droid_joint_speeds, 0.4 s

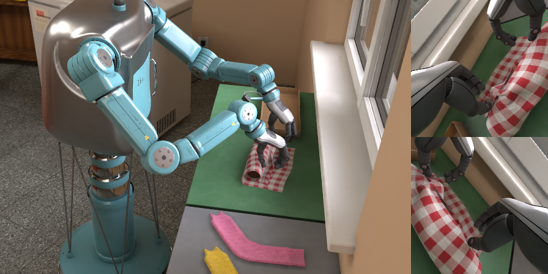R joints 45 14 -43 91 16 -77 32, 571 -80 58, 1 0 -100, 98 20 1, 25, tips 15 27 125, 21 67 125, 4 67 125. L joints 51 15 -44 82 31 -68 13, 595 74 59, 0 0 -100, -88 47 0, 28, tips 15 -24 124, 21 -67 126, 4 -67 125. Torso joints 289. Base. Camera 538 -1365 955, -12 84 -54, 99 16 4

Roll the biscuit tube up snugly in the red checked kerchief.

[0.11, 0.08, 0.11, 0.24, 0.14, -0.29, -0.04, 0.73, 0.000, 0.000, 0.000, 0.000, 0.000, 0.000, 0.000, 0.000, 0.000, 0.05, 0.05, 0.09, 0.28, 0.01, -0.22, 0.15, 0.73, 0.000, -0.007, -0.002, 0.000, 0.000, 0.000, 0.000, 0.000, 0.000, 0.000, 0.000, 0.000, 0.000]
